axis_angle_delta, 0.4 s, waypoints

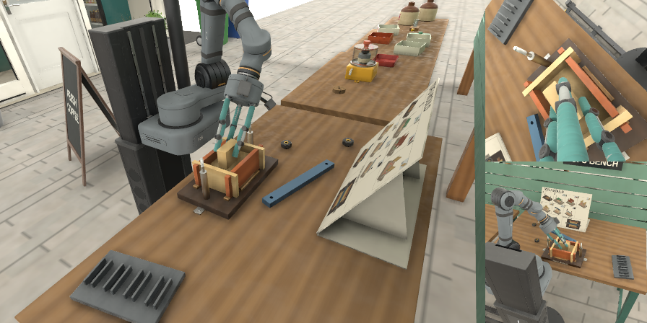R 322 -107 104, 0 -61 -80, -100 0 -1, 43. Base. Camera 745 -683 546, -45 69 -56, 85 52 -4

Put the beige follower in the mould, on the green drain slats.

position: 0.0 0.0 -0.9; rotation: 0.16 -0.98 0.14 0.1; gripper: 3.3
